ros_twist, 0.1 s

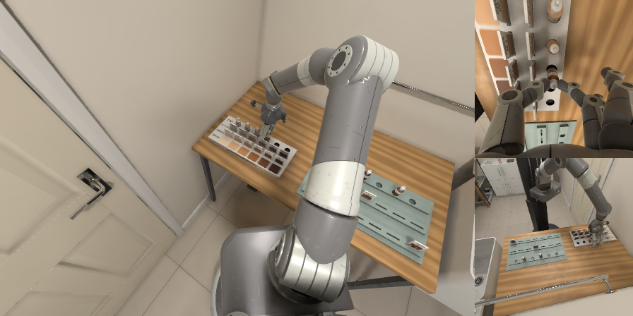R 671 -63 104, 7 -5 -100, 77 -63 9, 10, tips 0 -18 175, 30 95 176, 0 15 178, -30 95 176. Base. Camera 10 150 894, 55 -5 -84, -9 -100 0

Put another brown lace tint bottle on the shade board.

twist: {linear: {x: 0.014, y: 0.020, z: -0.013}, angular: {x: 0.00, y: 0.00, z: 0.00}}
gripper: {position: 0.000}
thumb: {thumb_x: 0.000, thumb_y: 0.000, thumb_z: 0.000}
index: {index_x: 0.000, index_y: 0.000, index_z: 0.000}
middle: {middle_x: 0.000, middle_y: 0.000, middle_z: 0.000}
ring: {ring_x: 0.000, ring_y: 0.000, ring_z: 0.000}
cmd_vel: {linear: {x: 0.000, y: 0.000}, angular: {z: 0.00}}
